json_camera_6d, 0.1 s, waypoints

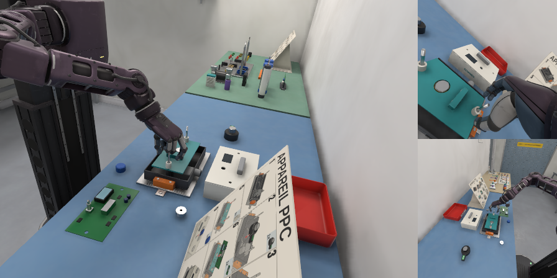R -107 38 696, -11 85 51, 96 22 -17, 42, tips 12 12 105, 20 66 106, 6 66 105, -8 34 55, -18 32 50. Base. Camera 1358, 11 -86 -50
{"arm": {"position": [-0.107, 0.038, 0.696], "rotation": [0.261, -0.472, 0.842, 0.959, 0.224, -0.172], "gripper": 0.042, "thumb": [0.012, 0.012, 0.105], "index": [0.020, 0.066, 0.106], "middle": [0.006, 0.066, 0.105], "ring": [-0.008, 0.034, 0.055], "little": [-0.018, 0.032, 0.050]}, "base": [0.000, 0.000, 0.000]}

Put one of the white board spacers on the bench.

{"arm": {"position": [-0.107, 0.040, 0.697], "rotation": [0.261, -0.472, 0.842, 0.959, 0.224, -0.172], "gripper": 0.040, "thumb": [0.012, 0.014, 0.105], "index": [0.020, 0.064, 0.106], "middle": [0.006, 0.064, 0.105], "ring": [-0.008, 0.034, 0.054], "little": [-0.018, 0.033, 0.050]}, "base": [0.000, 0.000, 0.000]}
